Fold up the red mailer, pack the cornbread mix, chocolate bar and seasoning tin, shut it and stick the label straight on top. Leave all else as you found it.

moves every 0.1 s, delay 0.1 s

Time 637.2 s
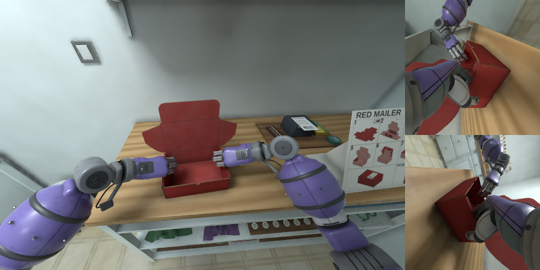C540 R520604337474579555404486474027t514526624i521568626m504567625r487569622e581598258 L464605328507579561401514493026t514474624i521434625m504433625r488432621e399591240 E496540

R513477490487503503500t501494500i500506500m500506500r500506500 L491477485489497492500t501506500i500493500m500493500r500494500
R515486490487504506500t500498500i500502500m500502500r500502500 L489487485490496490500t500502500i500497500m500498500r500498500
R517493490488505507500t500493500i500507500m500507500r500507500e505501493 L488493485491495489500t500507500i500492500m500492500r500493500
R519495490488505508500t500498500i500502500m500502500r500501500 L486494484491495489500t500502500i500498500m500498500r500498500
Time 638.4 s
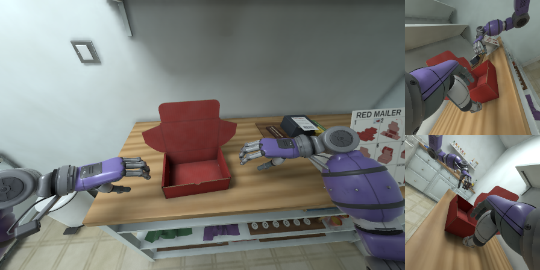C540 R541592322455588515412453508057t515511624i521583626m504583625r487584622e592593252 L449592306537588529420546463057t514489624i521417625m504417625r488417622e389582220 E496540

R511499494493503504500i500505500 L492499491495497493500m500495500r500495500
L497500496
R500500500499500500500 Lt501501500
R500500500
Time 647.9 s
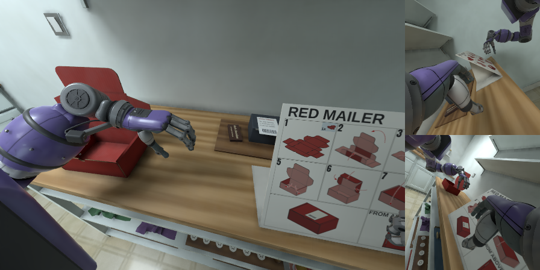C540 R579568260465587535438450561066t515506624i521588626m504588625r487588621e591584178 L482564313550586495414550510067t515494624i521412625m504412625r487412622e390569278 E526540

Lt499529493i500471490m500475493r500484497
Lt500535486i500465484m500466488r500471492
Lt501528483i500475486m500469485r500464484
Lt500516487i500486490m500481489
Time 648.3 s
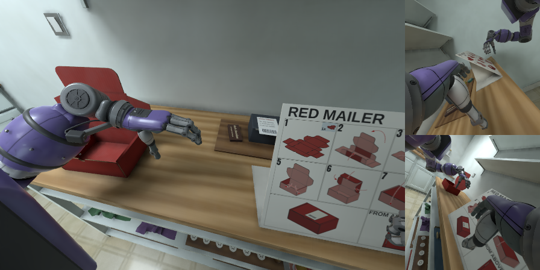C540 R579568260465587535438450561066t515506624i521588626m504588625r487588621e592584178 L482564313550586495414550510096t515526616i521379613m504383617r487390617e390569278 E526540

Lt500505494i500495496m500491494
Lt499501498r500495496
L501500500t500499501i500501501m500501501r500500501
L514499506500499503500t500498501
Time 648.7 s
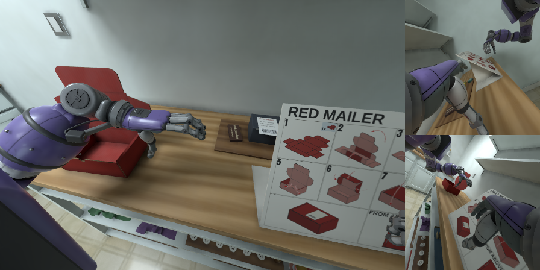C540 R579568260465587535438450561066t515506624i521588626m504588625r487588621e592584178 L482564313550586495414550510096t515536607i521370607m504370609r487370605e390569278 E526540

L529497513500498506500t500499501i500501501r500501501
L535497516500497507500t500498502r500504503
L532497516501497507500t500497502i500501501m500501500e517482536
L530497515501497506500t500498502i500503502m500503502e531509534
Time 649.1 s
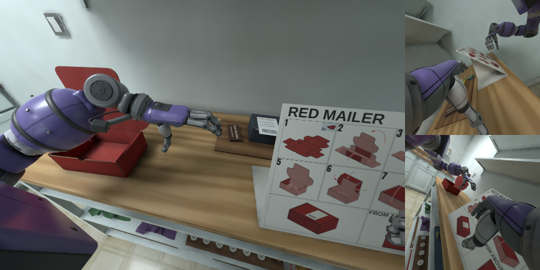C540 R579568260465587535438450561066t515506624i521588626m504588625r487588621e591584178 L493564318542590496410543507096t515534609i521372608m504372610r487372607e391558289 E526540

L534497518501497506500t500496503i500505504m500505504r500503502e544520537
L540498524501496508500t500497503i500504504r500502502e552514540
L543497530500493509500t500499502i500499500m500499500
L540498536500488509500t500498501i500501500m500500499
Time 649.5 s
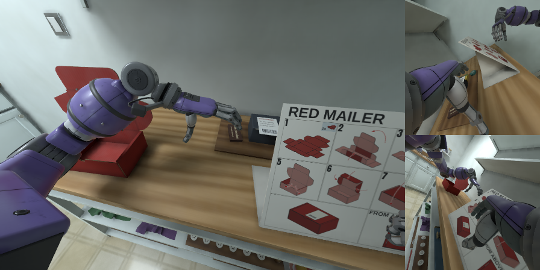C540 R579568260465587535438450561066t515506624i521588626m504588625r487588621e592584178 L508563327532595498405532503096t515530612i521376612m504376613r487375610e408562304 E526540

L535500541500485509500t500500501i500501501m500501501
L531502545499485508500t500500499i500503502m500502501
L530503546499485508500t500497502i500504503m500502502
L531503544500484508500t500501499i500501501m500500501
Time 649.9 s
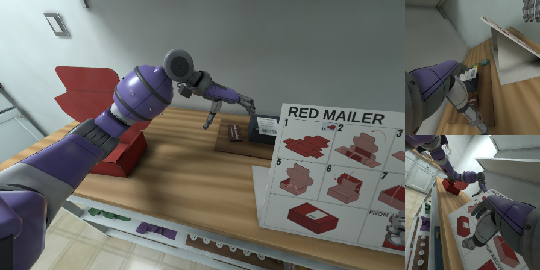C540 R579568260465587535438450561066t515506624i521588626m504588625r487588621e592584178 L522563345520598501403520483096t515530612i521377613m504376613r487376611e429560316 E526540

L536503540500483508500m500499500
L542503531499483508500t500498501i500502501m500501500
L548503519499483507500t500501500i500499499m500501500
L552502507499484505500t500500501m500500501
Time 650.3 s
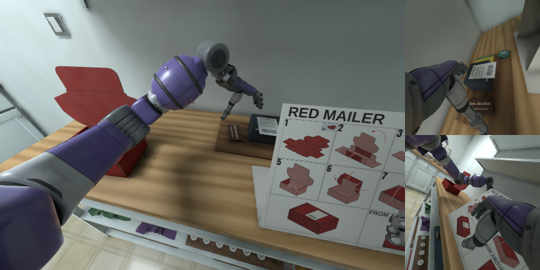C540 R579568260465587535438450561066t515506624i521588626m504588625r487588621e592584178 L538565359507600501408507460096t515529613i521379614m504377614r487376611e450553322 E526540

L552502499499485504500t500501499m500499500
L547502495499487503500
L535502495500490502500
L518501497500495501500
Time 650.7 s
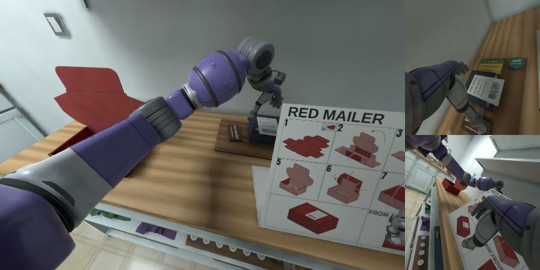C540 R579568260465587535438450561066t515506624i521588626m504588625r487588621e591584178 L557565359501600500418500443096t515530612i521377613m504376614r487376611e471547321 E526540

L505501500t500501500
hold
L500500500
Lt499500500
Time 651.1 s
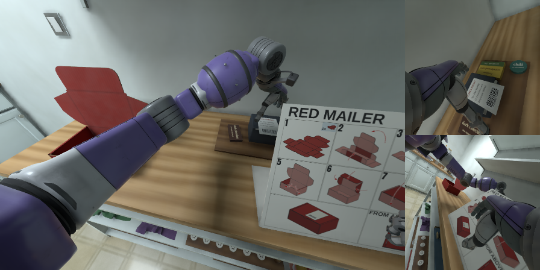C540 R579568260465587535438450561066t515506624i521588626m504588625r487588621e592584178 L560566359500600500419500441096t515530613i521377613m504376614r487376611e476546320 E526540

Lt500499500
hold
L498500501 B500500499
L497500501500499500500 B500500498
L495500502t500501500 B500500496
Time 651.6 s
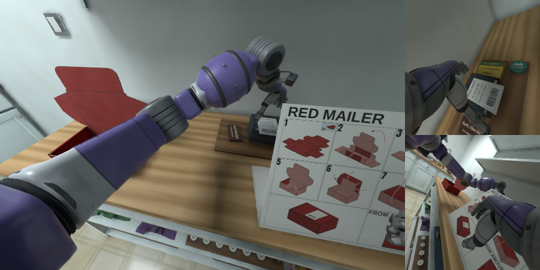C540 R579568260465587535438450561066t515506624i521588626m504588625r487588621e591584178 L560566359500600500419500441096t515529612i521377613m504376614r487376611e476546320 E526540

L494500502500499500500 B500500495
L493500503500499500500t500501500 B501499494
L491500504500498500500 B501499492
L490501504500498500500 B501499491
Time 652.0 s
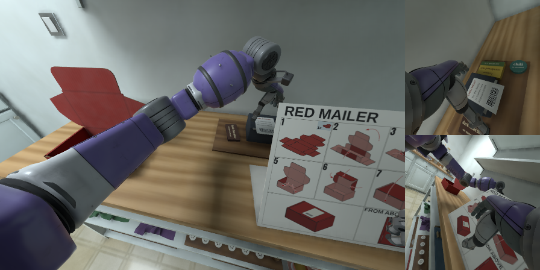C540 R579568260465587535438450561066t515506624i521588626m504588625r487588621e592584179 L557566360500600500421500439096t515530613i521377613m504376614r487376611e474547320 E526540

L488501504500498500500 B501500490
L486500505500498500500 B501500489
L485500506500497500500e487499503 B500499487
L485500505500497500500 B500499486
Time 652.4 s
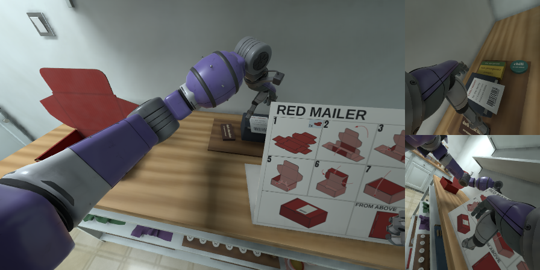C540 R579568260465587535438450561066t515506624i521588626m504588625r487588621e592584179 L552566362500600500423500437096t515530613i521377613m504376614r487376611e469548321 E526540

L484499505500497500500 B501499485
L481500506499497500500 B502499484
L479501507499497500500 B501498483
L479501507500497501500 B501498482
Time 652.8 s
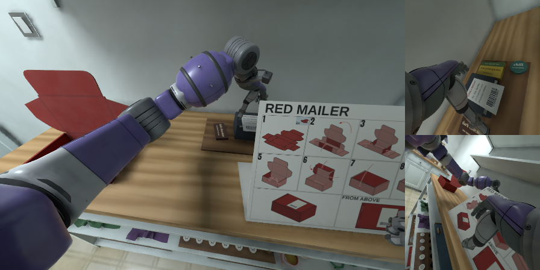C540 R579568260465587535438450561066t515506624i521588626m504588625r487588621e591584179 L544566364501600500426500433096t515530613i521377613m504376614r487376611e463548322 E526540

L478500505500496501500 B501499481
L476499506500496500500 B502499480
L475500507500496500500 B502499480
L474500506500496500500 B501498479
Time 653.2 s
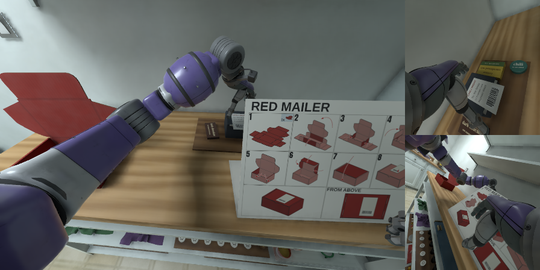C540 R579568260465587535438450561066t515506624i521588626m504588625r487588621e592584179 L535566367500600500429500429096t515530613i521377613m504376614r487376611e456550322 E526540

L474500505500496500500 B501498478
L473500505500495500500 B501498477
L472500506499495500500 B502499477
L471501505499495500500 B502499477
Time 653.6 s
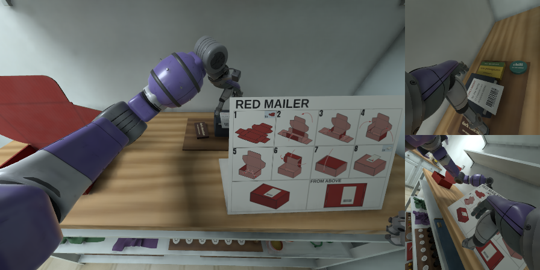C540 R579568260465587535438450561066t515506624i521588626m504588625r487588621e591584179 L523566370500600500434500424096t515530613i521377613m504376614r487376611e447551322 E526540

L470500505500495500500e475499497 B502498476
L469500504500495501500 B501498475
L470499503500495500500 B501498475
L469500502500495500500 B502498475
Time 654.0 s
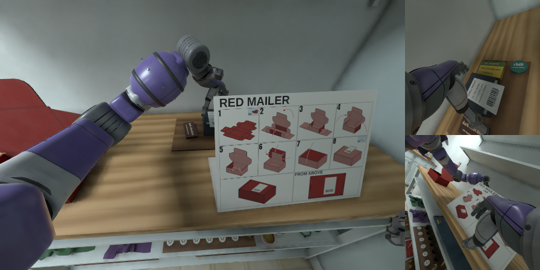C540 R579568260465587535438450561066t515506624i521588626m504588625r487588621e591584179 L510566372500600500440500420096t515530613i521377613m504376614r487376611e436551321 E526540

L468500503500495500500 B502498474
L469501502499495501500 B502498474
L469500501499495500500 B502498474
L468500500500495500500 B502499475
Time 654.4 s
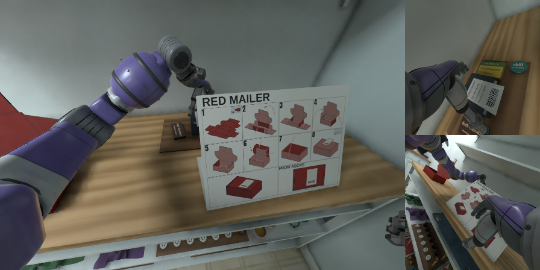C540 R579568260465587535438450561066t515506624i521588626m504588625r487588621e591584179 L497566372500600500446500416096t515530613i521377613m504376614r487376611e427552318 E526540

L468500500500495500500 B501499474
L469500499500495500500 B501498475
L469500499500495500500 B502498475
L470500498500495501500 B502498475
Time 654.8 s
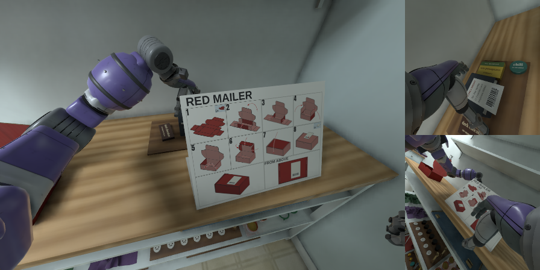C540 R579568260465587535438450561066t515506624i521588626m504588625r487588621e592584179 L484566372501600500453501412096t515530613i521377613m504376614r487376611e416551314 E526540

L471500498500495500500 B502498475
L471500497499496500500 B502498477
L471500497499496500500 B501499477
L472500497500495500500 B501499477
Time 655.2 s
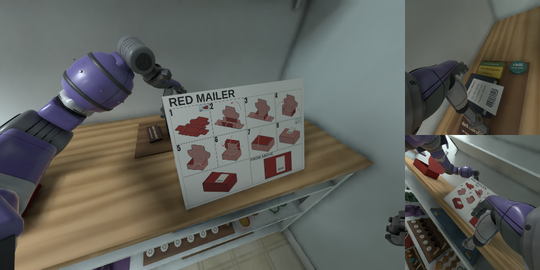C540 R579568260465587535438450561066t515506624i521588626m504588625r487588621e591584179 L471566371500600500459500409096t515530613i521377613m504376614r487376611e407550308 E526540

L473500496500495500500e478490484 B501498478
L473500495500496500500e479488484 B502498478
L475500495500496500500e481488484 B502498479
L475501495500496500500e482486484 B502499479
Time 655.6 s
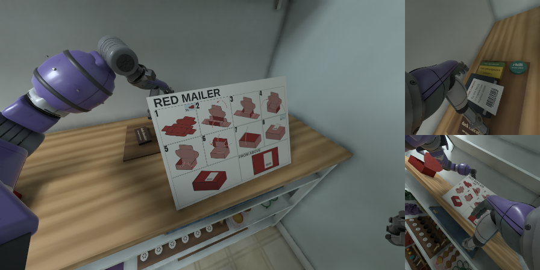C540 R579568260465587535438450561066t515506624i521588626m504588625r487588621e591584179 L460566370500600500465500406096t515530613i521377613m504376614r487376611e398545302 E526540

L476500496500496500500 B501499481
L478500495499496500500 B501499482
L480499495500497500500 B501499483
L481500495500497500500 B501499483
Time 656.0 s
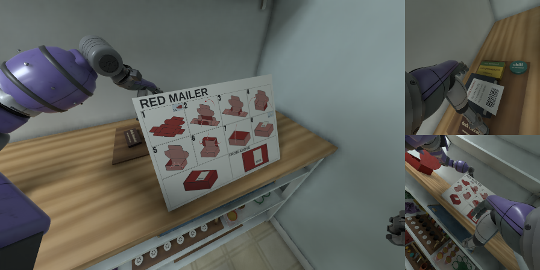C540 R579568260465587535438450561066t515506624i521588626m504588625r487588621e592584179 L450566368500600500470500405096t515530613i521377613m504376614r487376611e391540295 E526540

L482500495500497500500 B501499485
L483500495500497500500 B501499486
L485501496500497500500 B501499487
L486500497 B501499488
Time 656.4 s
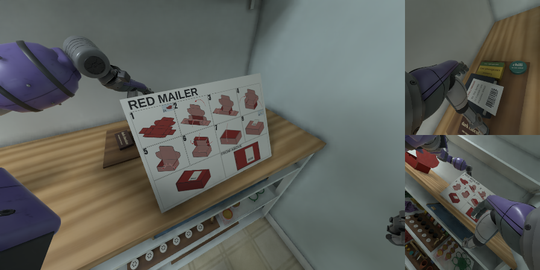C540 R579568260465587535438450561066t515506624i521588626m504588625r487588621e592584179 L443566366500600500474500403096t515530613i521377613m504376614r487376611e386533288 E526540

L488500496500498500500 B501499490
L489499496500498500500 B500499491
L491500497 B500499492
L492500497500499500500 B500500493
